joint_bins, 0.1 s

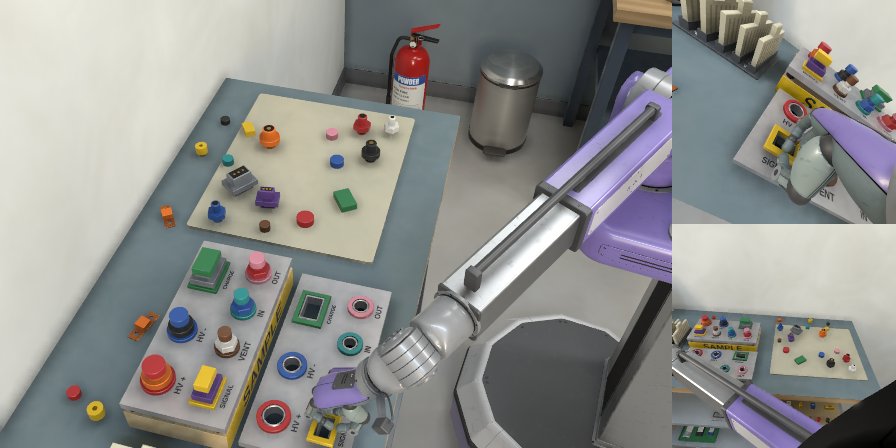R joints -66 85 229 -29 -67 71, 428 691 33, -8 10 -99, 99 7 -7, 0, tips 18 38 104, 20 55 103, 7 33 75, -8 29 68, -17 31 61. Torso joints 696. Base. Camera 230 1204 1086, 25 -64 -72, -93 -38 1

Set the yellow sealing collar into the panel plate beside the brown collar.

128 128 128 128 128 128 0 128 128 128 128 128 128 128 128 128 128 128 128 128 128 128 128 128 128 128
